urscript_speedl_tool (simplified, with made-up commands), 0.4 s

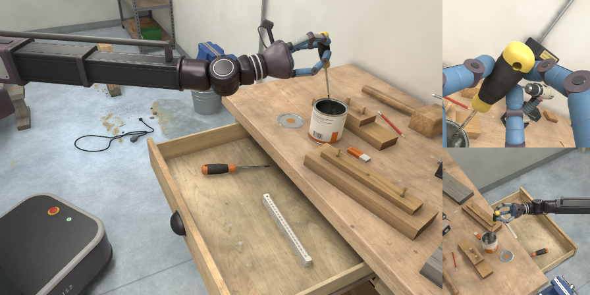R 243 303 773, 96 -20 21, 19 -12 -97, 24, tips 0 -30 146, 13 6 146, -14 6 145. Camera 1406, 0 61 79, 100 0 0

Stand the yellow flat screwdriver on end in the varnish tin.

speedl(in_tool([-0.001, -0.004, 0.009, -0.01, 0.00, 0.04]), a=5)
rq_move(239)
set_thumb([0.000, 0.000, 0.000])
set_index([0.000, 0.000, 0.000])
set_middle([0.000, 0.000, 0.000])
